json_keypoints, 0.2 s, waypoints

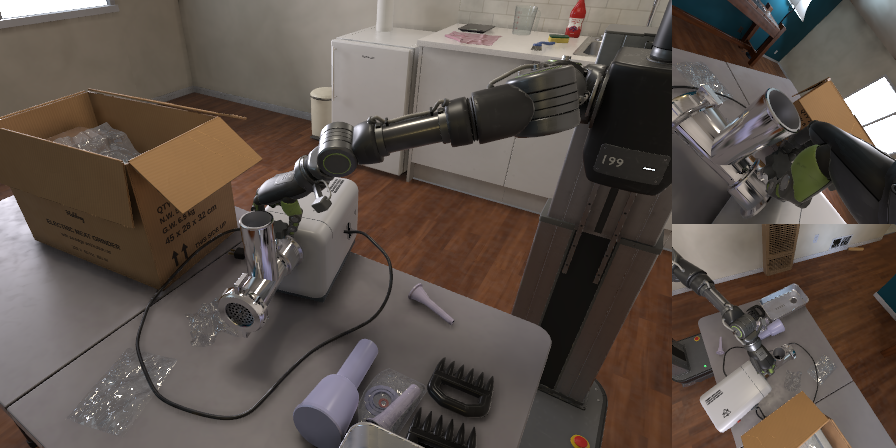R 485 -519 217, -10 -12 -99, 31 -95 9, 38, tips 16 23 113, 26 77 114, 7 76 114, -12 48 55, -26 45 51. Camera 996 -48 681, -69 -46 -56, -55 83 0
{"arm": {"points": [497.6, -504.6, 335.9, 476.4, -492.1, 214.9, 494.3, -546.8, 219.9], "thumb": [15.7, 22.7, 113.2], "index": [25.9, 76.9, 114.0], "middle": [6.9, 76.5, 114.2], "ring": [-11.7, 47.5, 55.3], "little": [-25.7, 45.5, 50.7]}}

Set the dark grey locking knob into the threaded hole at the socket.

{"arm": {"points": [497.1, -505.4, 329.6, 477.7, -499.2, 209.4, 491.0, -539.7, 212.8], "thumb": [17.5, 37.4, 110.0], "index": [24.9, 69.4, 114.0], "middle": [6.9, 67.3, 112.4], "ring": [-11.8, 45.9, 56.3], "little": [-25.6, 45.5, 50.7]}}
